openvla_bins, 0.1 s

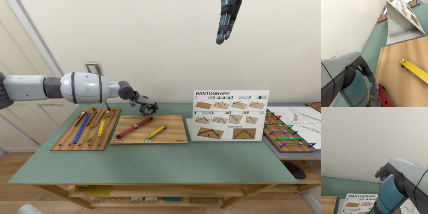R 208 -242 362, 0 78 63, 45 -56 69, 119, tips 21 -14 152, 30 130 154, 6 130 155. L -71 52 749, 6 79 62, -86 35 -37, 4, tips 24 -40 133, 27 -73 135, 9 -55 84. Base. Camera 570, 0 -77 -63

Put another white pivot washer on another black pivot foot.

128 128 128 128 128 128 255 128 128 128 128 128 128 128 128 128 128 130 129 127 128 128 1 128 128 128 128 128 128 128 128 128 128 128 128
